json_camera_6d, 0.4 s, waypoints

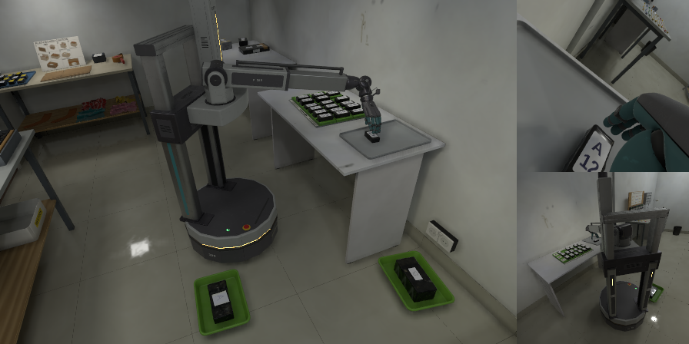R 604 -240 1663, 7 81 58, 27 54 -80, 93, tips 16 -6 122, 21 101 120, 4 102 123, -13 103 119, -28 100 100. Base. Camera 1587, -8 -82 -57
{"arm": {"position": [0.604, -0.240, 1.663], "rotation": [0.961, -0.210, 0.182, 0.270, 0.541, -0.797], "gripper": 0.093, "thumb": [0.016, -0.006, 0.122], "index": [0.021, 0.101, 0.120], "middle": [0.004, 0.102, 0.123], "ring": [-0.013, 0.103, 0.119], "little": [-0.028, 0.100, 0.100]}, "base": [0.000, 0.000, 0.000]}

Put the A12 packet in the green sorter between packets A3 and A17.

{"arm": {"position": [0.608, -0.215, 1.659], "rotation": [0.978, -0.170, 0.124, 0.198, 0.547, -0.813], "gripper": 0.093, "thumb": [0.015, -0.011, 0.121], "index": [0.021, 0.105, 0.118], "middle": [0.004, 0.107, 0.122], "ring": [-0.013, 0.107, 0.118], "little": [-0.028, 0.104, 0.098]}, "base": [0.000, 0.000, 0.000]}
